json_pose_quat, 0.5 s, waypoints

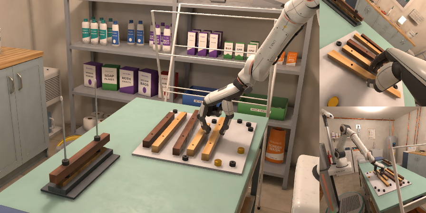R 495 -357 57, 0 0 -100, 100 3 0, 34, tips 21 39 176, 34 94 178, 9 94 178, -14 57 94, -30 56 84. Base. Camera 221 1047 664, 32 -88 -34, -94 -35 2
{"arm": {"position": [0.495, -0.357, 0.057], "rotation": [0.001, 0.696, 0.718, -0.001], "gripper": 0.034, "thumb": [0.021, 0.039, 0.176], "index": [0.034, 0.094, 0.178], "middle": [0.009, 0.094, 0.178], "ring": [-0.014, 0.057, 0.094], "little": [-0.030, 0.056, 0.084]}, "base": [0.000, 0.000, 0.000]}

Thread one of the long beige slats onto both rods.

{"arm": {"position": [0.475, -0.359, 0.043], "rotation": [0.002, 0.696, 0.718, -0.001], "thumb": [0.022, 0.038, 0.176], "index": [0.033, 0.094, 0.178], "middle": [0.009, 0.093, 0.177], "little": [-0.029, 0.056, 0.084]}}
